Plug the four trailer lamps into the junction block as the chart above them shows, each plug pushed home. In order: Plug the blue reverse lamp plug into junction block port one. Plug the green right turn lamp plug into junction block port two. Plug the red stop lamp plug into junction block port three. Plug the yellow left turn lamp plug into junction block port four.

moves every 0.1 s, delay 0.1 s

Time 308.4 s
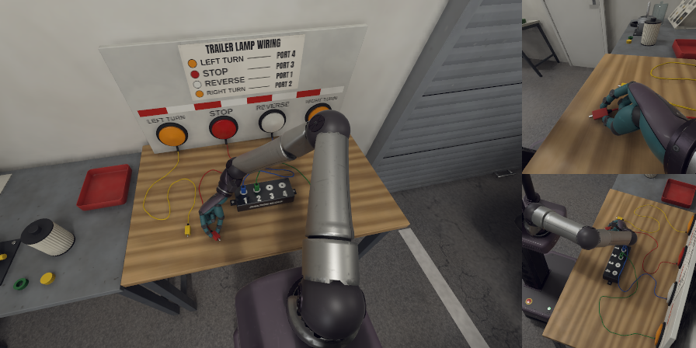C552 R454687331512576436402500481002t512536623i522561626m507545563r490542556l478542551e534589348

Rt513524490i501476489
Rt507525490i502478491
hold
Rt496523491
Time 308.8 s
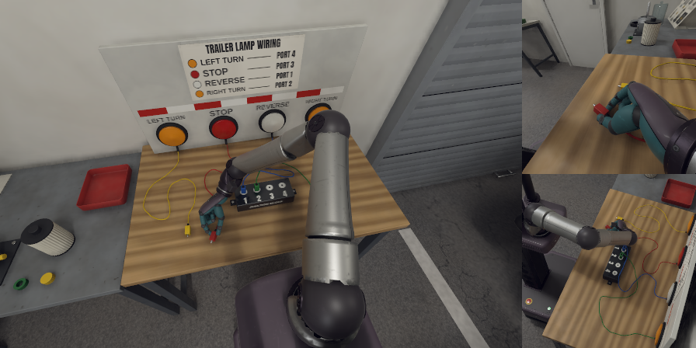C552 R454687331512576436402500481002t526535624i515560625m507545563r490543556l478542551e534589348

Rt496516494i502484494
Rt499504499i501495499
Rt501498500i500501500
Rt501496500i500503500
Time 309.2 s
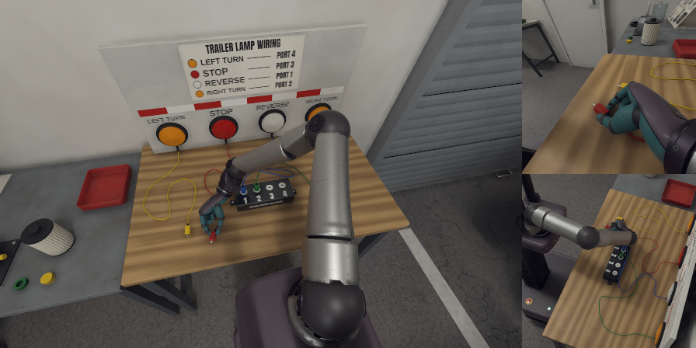C552 R454687331512576436402500481004t525535624i515562625m507545563r490543556l478542551e534589348

Rt500494500i500505500m500500501
Rt494487500i500512499m500500502r500499502l500500503
Rt492490501i500508500m500499507r500498506l501498505
Rt492493500m500500507r500498504l501497505
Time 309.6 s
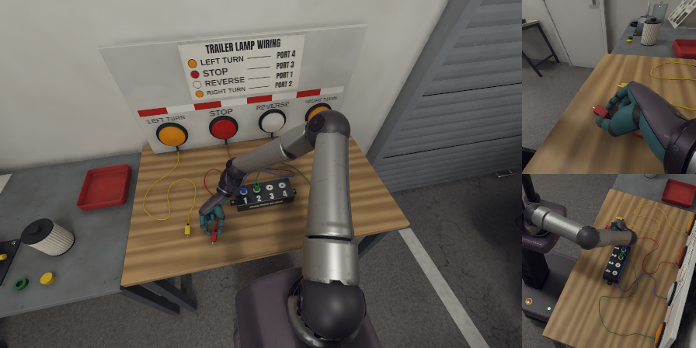C552 R454687331512576436402500481017t523525624i515570625m507545564r490542557l478542552e534589348

Rt495498500m500500506r500497504l501498505
Rt497499500m500500505r500498503l500500503
Rt498500500r500499503l500500502
Rl500500502
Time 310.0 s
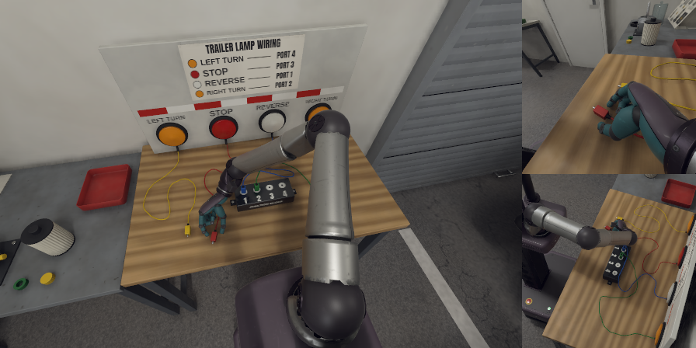C552 R454687331512576436402500481022t516521624i515572625m507544572r490539563l479540558e534589348

Rm500500501r500500502
Rr500500502
Rr500501501
Rr500501501
R501499499500501500500
R501499498500506500500
R502499498501511500500
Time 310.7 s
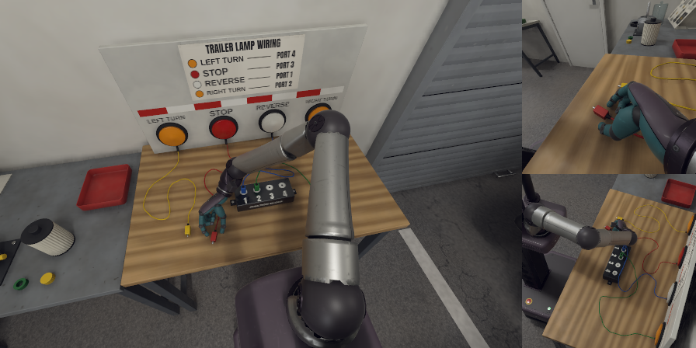C552 R454687331512576436402500482022t515521624i515572625m507544574r490540566l478539560e535589348

R503498497501515500500
R504498497501517500500
R503498497500517500500t500508499i500493499m500500499r500500499l500500499
R503499497500515500500t500501500i500499500m500500501r500500501l501500500
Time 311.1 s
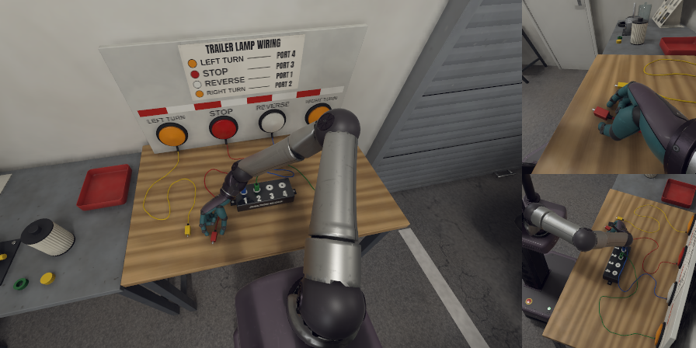C552 R454686330501577436400500499022t515521624i515572625m507544574r490540566l478539560e542587346

Rt500510498i501491498m500500499r500500499l501500499
R501501498t500499500i500500501m499500501r500500501l500500501
Rt501509498i501491498m500500499r500500499l500500499
R500502499t500498501i500502501m500500501r500500501l500500501
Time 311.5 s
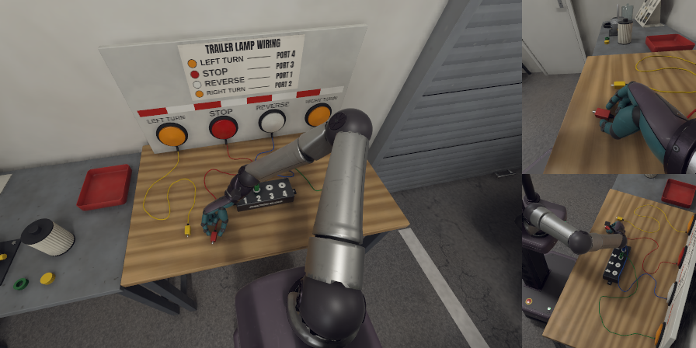C552 R454686330494577436400500509013t515528623i516567625m506544574r490540566l479539559e544586346

Rt499496501i499503500
R501502500
hold
R501502500
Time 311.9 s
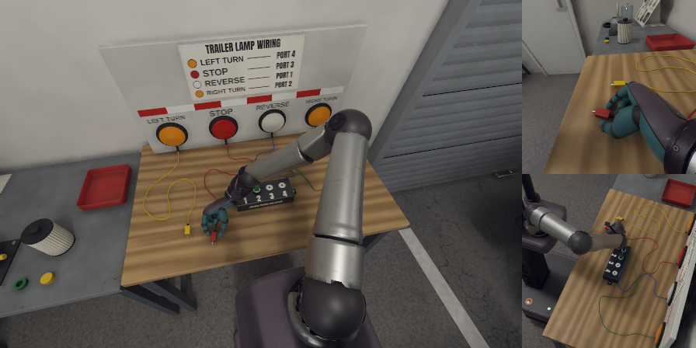C552 R454687330494577436400500509016t516526624i515569625m507544574r490540566l479539560e544587346

R501499499
hold
Ri500501501
Rt499498500
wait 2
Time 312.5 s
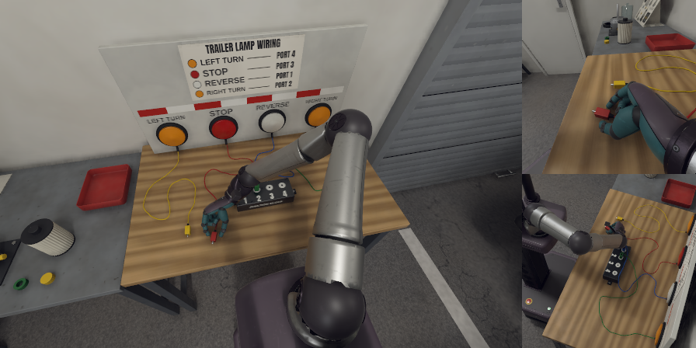C552 R454687330494577436400500509018t515524624i515569625m507544574r490540566l479539560e544587346

Ri500499499
R500499499
Rt499499501
Rt499500501
Rt500501500
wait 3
Rt500505500i499497501
hold
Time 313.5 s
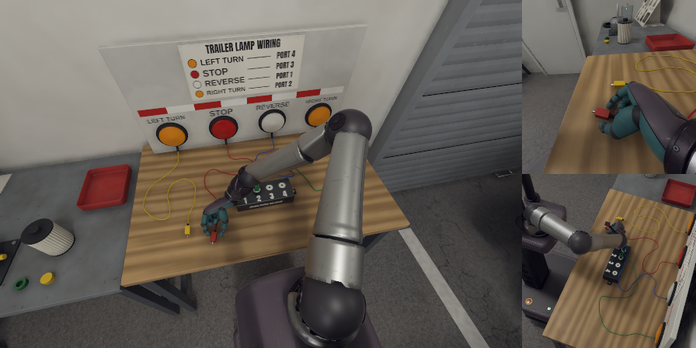C552 R454687330494577436400500509017t515524624i515569625m507544574r490540566l479539560e544587346

Rt500505500i500496500
Rt500505500i501493500
Rt500504500i501493500
Rt500504500
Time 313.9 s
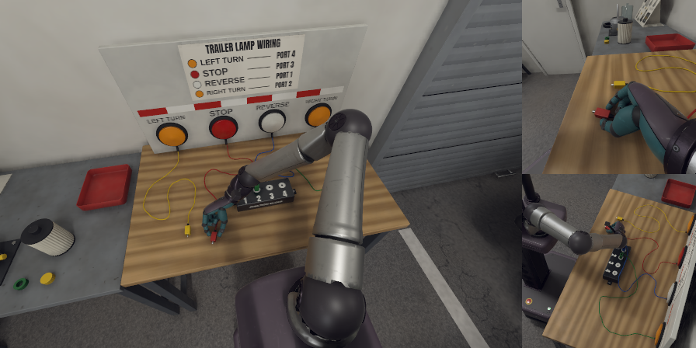C552 R454687330494577436400500509008t515531624i515563626m507544574r490540566l479539560e544587346

Rt500501499i500497499
Rt501510497i502489496m500500498r500500498l500500498
Rt502520493i503480492m500500497r500500497
Rt503526490i505476489l501500497
